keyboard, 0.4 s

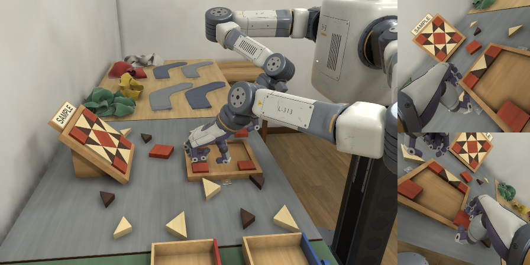R 126 430 907, 0 100 1, -100 0 -4, 22, tips 17 20 107, 17 71 108, 6 43 67, -10 40 59, -21 39 54. L 21 426 720, 4 99 9, 95 -1 -32, 29, tips 16 -17 107, 16 -77 108, 6 -44 74, -10 -41 65, -22 -39 59. Camera 475, 0 43 90, 100 0 0

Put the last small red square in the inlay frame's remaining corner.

R> a10 f7 s23 q2 x15 middle 0 1 -3 ring 0 1 -1 little -1 1 -2 L> d9 f12 s47 k4 q20 j1 x1 ring 0 1 1
